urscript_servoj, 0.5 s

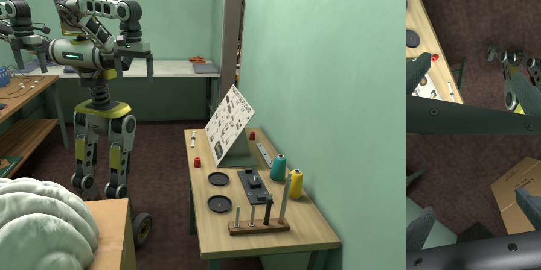R joints 122 11 -86 93 -58 97 -95, 341 22 430, 0 0 -100, 0 100 0, 110. L joints 137 -12 100 98 -136 -86 -81, 312 463 436, 0 0 -100, 0 -100 0, 110. Torso joints 462. Base. Camera 1113 1018 689, -84 -31 -44, -36 93 2
servoj([2.1229, 0.1950, -1.5054, 1.6310, -1.0152, 1.6965, -1.6507]) # right
rq_move(0) # right
servoj([2.3996, -0.2038, 1.7391, 1.7174, -2.3750, -1.4982, -1.4107]) # left
rq_move(0) # left
set_torso([0.462])
set_base([0.000, 0.000, 0.0000])

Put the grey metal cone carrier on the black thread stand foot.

servoj([2.1233, 0.1930, -1.5050, 1.6309, -1.0148, 1.6958, -1.6489]) # right
servoj([2.4000, -0.2027, 1.7378, 1.7192, -2.3764, -1.4973, -1.4134]) # left
set_base([0.046, 0.005, 0.2158])
